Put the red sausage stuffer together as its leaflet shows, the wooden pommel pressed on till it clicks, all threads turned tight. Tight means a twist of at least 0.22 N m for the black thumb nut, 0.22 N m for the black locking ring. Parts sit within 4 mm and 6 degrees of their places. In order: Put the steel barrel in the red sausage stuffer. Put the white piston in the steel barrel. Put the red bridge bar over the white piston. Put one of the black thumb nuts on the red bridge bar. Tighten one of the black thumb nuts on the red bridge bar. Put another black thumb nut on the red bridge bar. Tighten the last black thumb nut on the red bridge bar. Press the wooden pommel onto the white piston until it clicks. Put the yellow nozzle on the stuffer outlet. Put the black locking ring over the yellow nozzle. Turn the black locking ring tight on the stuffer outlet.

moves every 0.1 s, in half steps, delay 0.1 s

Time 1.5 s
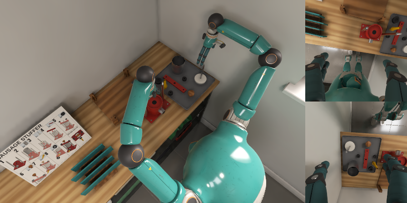C562 R567732447500600499440500420126t500425646i512574647m488574647e624688401 L486719364500600500559500580126t500575645i512426647m488426647e474680293

hold
R502492499e500486492 L502490499e491506505
R503474497501500502500e499462482 L505472496501500502500e484510511
R503458497e497442476 L505460496e485504515
R501462498e492438479 L501462498e492502515
R497480503e485450485 L497480503e492510517
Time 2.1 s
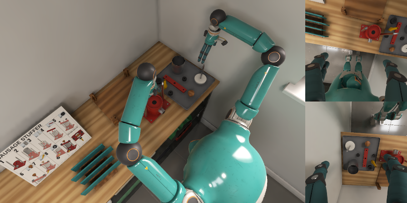C562 R568725446499600500440499420126t500425646i512574647m488574647e624680398 L487712363499600500559500580126t500575645i512426647m488426647e472681295

R493504506499500498500e481476493 L491506507499500498500e490524515
R495508504499500498500e489494497 Le491520511
hold
L504492499500500500500
hold
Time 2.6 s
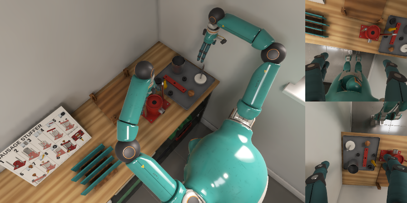C562 R567724447500600499440500420126t500425646i512574647m488574647e621673395 L486712364500600500559500581126t500575645i512426647m488426647e470684298

L500500500
hold
hold
hold
hold
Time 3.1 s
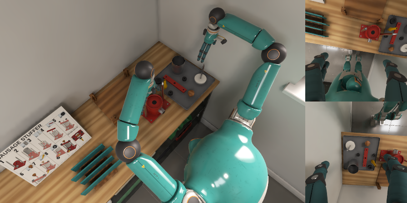C562 R567724447500600499440500420126t500425646i512574647m488574647e621673395 L486712364500600500559500581126t500575645i512426647m488426647e470684298

hold
B500500501
B500500510
B500500525
B500500541
B500500553
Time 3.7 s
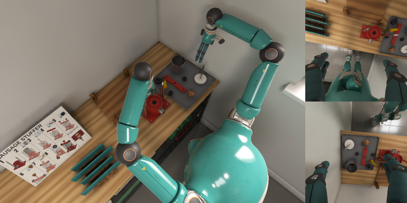C562 R562724447500600499443500418126t500425646i512574647m488574647e617673397 L484712361500600500556500583126t500575645i512426647m488426647e470684295

B499501562
R500500500 B499501567
B500500568
B500500564
B500500556
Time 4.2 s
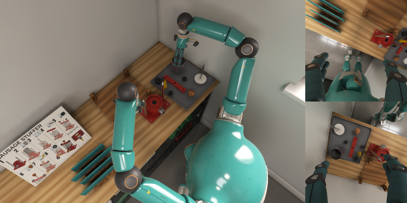C562 R527724440500600500464500407126t500425646i512574647m488574647e591673405 L470712338500600500536500593126t500575645i512426647m488426647e473684271

B500501543
B500501528
B499500512
hold
hold
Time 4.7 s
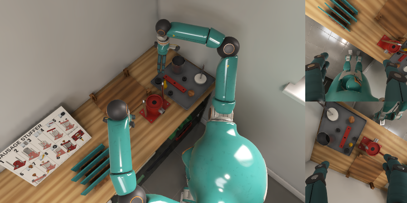C562 R506724432501600500477500403126t500425646i512574647m488574647e575673406 L465712323500600500522500598126t500575645i512426647m488426647e477684257

hold
hold
hold
hold
hold
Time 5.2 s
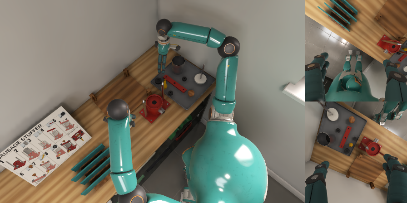C562 R506724432500600500477500403126t500425646i512574647m488574647e576673407 L465712324500600500522500598126t500575645i512426647m488426647e477684258

R504506507500502500500t500507500i500493500m500493500
R509516516500504500500t500509502i500497501m500497501e510518520
R517530531500506500500t500518505i500487504m500487504e519538538
R523544545500510500500t500502499i500497499m500497499e524550547
R528556556500514500500i500499499m500499499e524546541
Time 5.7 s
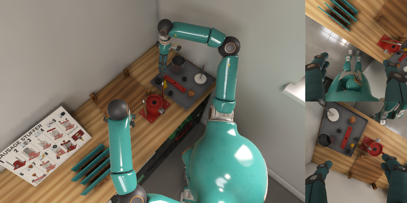C562 R508728436500600500475500403117t500435648i512568648m488568648e578677411 L465712324500600500522500598126t500575645i512426647m488426647e477684258

R532562564500514500500t500495497i500502498m500502498e522532525
R535566567500516500500t500500499i500499499m500499499
R536568569502516499500t500512502i500491501m500491501
R536568569502516499500t500530502i500476502m500476502
R536568569500516500500t500503500i500498500m500498500
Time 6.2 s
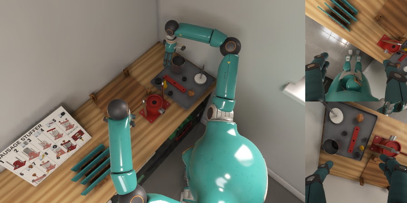C562 R517745453500600499461499408109t500437646i512563647m488563647e583686418 L465712324500600500522500598126t500575645i512426647m488426647e477684258

R534566569500514500500t500490497i500506498m500506498
R534566569502514499500i500512498m500512498
R536566569502516499500t500491498
R535566565502516499500
R531560558502514499500
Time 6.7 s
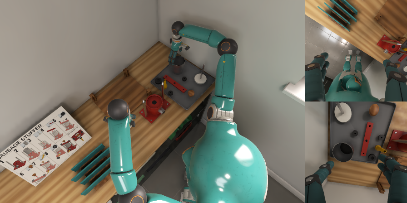C562 R527764472500600499448499414108t500437645i512562647m488562647e582694423 L465712324500600500522500598126t500575645i512426647m488426647e477684258

R526548549502512499500
R518534534500508500500
R510520522500504500500
R505508509
R501502502
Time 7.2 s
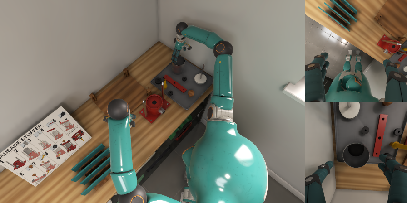C562 R533775484500600499440499420110t500436645i512562647m488562647e580703428 L465712324500600500522500598126t500575645i512426647m488426647e477684258

hold
hold
R498510499
R498524499502500501500
R496546499
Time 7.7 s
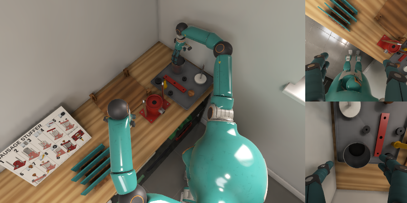C562 R533777484500600500440500420110t500436645i512562647m488562647e580703428 L465712324500600500522500598126t500575645i512426647m488426647e477684258

R496560501
R498566501500502500500
R498560501
R500544500
R500530500
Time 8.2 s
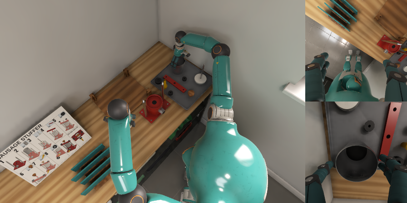C562 R533793484500600500440500420110t500436645i512562647m488562647e579709430 L465712324500600500522500598126t500575645i512426647m488426647e477684258

R500516500
hold
hold
Rt500507501i500497500m500497500
Rt500508501i500496500m500496500
Rt500506500i500496500m500496500
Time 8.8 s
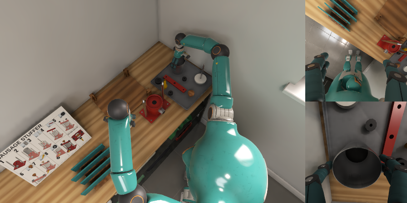C562 R533796484500600501440500420108t500437645i512562647m488562647e579711431 L465712324500600500522500598126t500575645i512426647m488426647e477684258

Ri500496500m500496500
Ri500496500m500496500
Ri500496500m500496500
Rt500502500i500496500m500496500
Rt500503500i500496500m500496500
Rt500503500i500496500m500496500
Rt500503500i500501500m500495500
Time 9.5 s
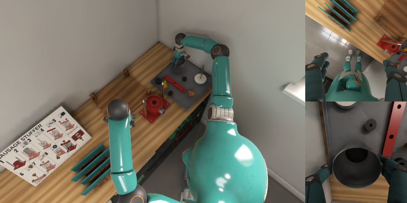C562 R533796484500600501440500420093t500444646i512554647m488554647e579711431 L465712324500600500522500598126t500575645i512426647m488426647e477684258

R500500500t500503500i500501500m500501500
Rt500504500i500496500m500496500
Rt500516500i500485500m500486500
Rt500528498i500476499m500476499
R500498500t500532497i500474499m500474499
R500492500t500534496i500473498m500473498
R500480500
R500460500t500534495
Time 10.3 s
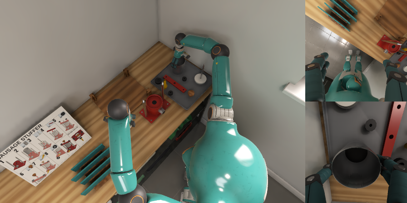C562 R533796484500600501440500420086t500448646i512551647m488550647e579711431 L465712324500600500522500598126t500575645i512426647m488426647e477684258

R499442498
R499434498
R500438500
R500454500
R500472500
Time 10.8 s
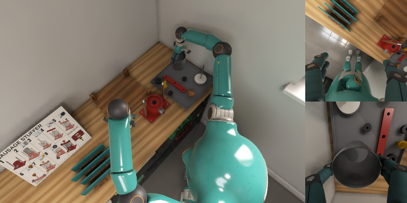C562 R533782484500600501440500420086t500448645i512551647m488551647e580704428 L465712324500600500522500598126t500575645i512426647m488426647e477684258

R500484500
hold
hold
hold
R500486500
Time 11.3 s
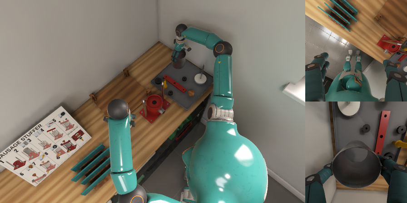C562 R533778484500600501440500420086t500448645i512551647m488551647e580703428 L465712324500600500522500598126t500575645i512426647m488426647e477684258

R499472498
R496450495500496500500
R492432488500490500500
R483420478500482500500
R473422464500474500500
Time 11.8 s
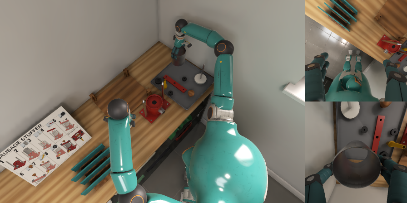C562 R531766482500600501444500417086t500448645i512551647m488551647e580700426 L465712324500600500522500598126t500575645i512426647m488426647e477684258

R461430449500462500500
R452440439500454500500
R445446430498446501500
R441452425498442501500
R448462434500450500500
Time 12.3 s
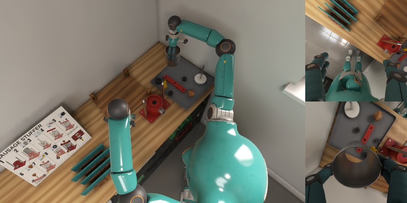C562 R519749467499600500483500401086t500448645i512551647m488551647e581695424 L465712324500600500522500598126t500575645i512426647m488426647e477684258

R458470447500460500500e486548525
R466474453498464501500
R467474455498466501500
R466472453498464501500e451574526
R462472446500462500500e457522508
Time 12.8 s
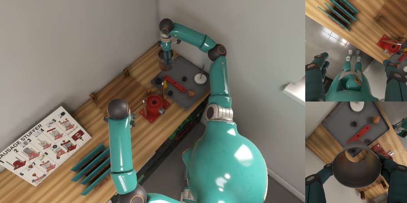C562 R507742452499600499521500402086t500448645i512551647m488551647e575711431 L465712324500600500522500598126t500575645i512426647m488426647e477684258

R467472441500460500500e470486498
R468470430500452500500e476476494
R470472421498446501500e477478494
R476472413498442501500e479478493
R482476407500440500500e484484494
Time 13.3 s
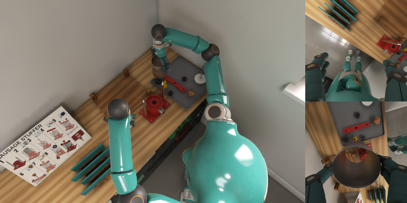C562 R499735434500600499562499422086t500448645i512551647m488551647e566710431 L465712324500600500522500598126t500575645i512426647m488426647e477684258

R493478402500440500500e486488496
R503484399498440501500e489492497
R513490399498440501500
R517494400498440501500
R520496407498446501500
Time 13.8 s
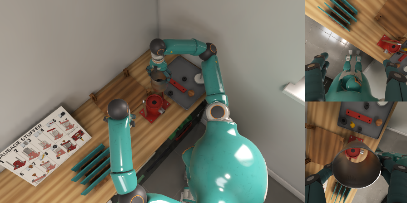C562 R499731407501600499595499469086t500448645i512551647m488551647e562707430 L465712324500600500522500598126t500575645i512426647m488426647e477684258

R518498422498456501500
R512496447498470501500
R508496469498484501500
hold
hold
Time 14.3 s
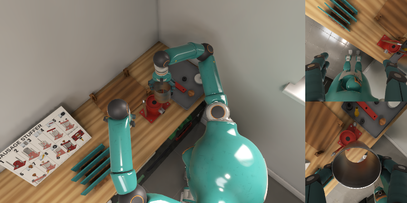C562 R503731391500600499600500499086t500448645i512551647m488551647e557707430 L465712324500600500522500598126t500575645i512426647m488426647e477684258

R500498500
hold
R496498501
R488498510
R478500519499498498500
R462502534e489496497
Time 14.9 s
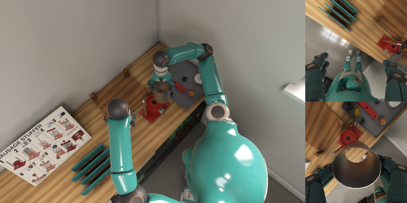C562 R501731392500600498600500499086t500448645i512551647m488551647e557707430 L465712324500600500522500598126t500575645i512426647m488426647e477684258

R450506543500500500500e484496496
R448512546e481504497
R458528537e489504499
R477554521e505506503
R493572506e521510507
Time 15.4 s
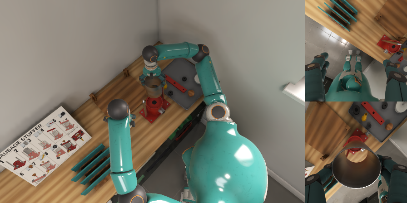C562 R490735402501600498600499499086t500448645i512551647m488551647e552708429 L465712324500600500522500598126t500575645i512426647m488426647e477684258

R501582502
R502582499
R500582500
R500580500
R502568499
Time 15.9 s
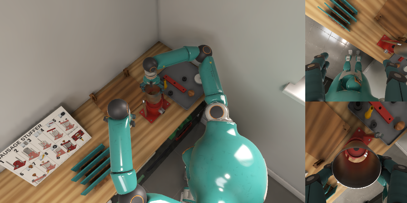C562 R489758403501600498600499499086t500448645i512551647m488551647e557712431 L465712324500600500522500598126t500575645i512426647m488426647e477684258

R502554499
R500536500
R500522500
R500516500
R500512500
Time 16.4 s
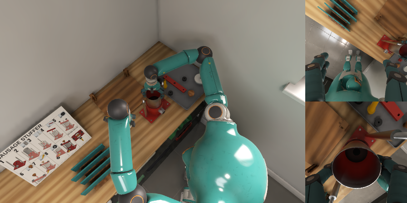C562 R489772403501600498600499499086t500448645i512551647m488551647e558715432 L465712324500600500522500598126t500575645i512426647m488426647e477684258

R500506500
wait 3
Rt500522499i500482500m500482500
R502502499t500505500i500496500m500496500
Rt500499500i500501500m500501500
R500502500t500498500i500502500m500502500
Rt500497500i500503500m500503500
Rt500494500i500505500m500505500
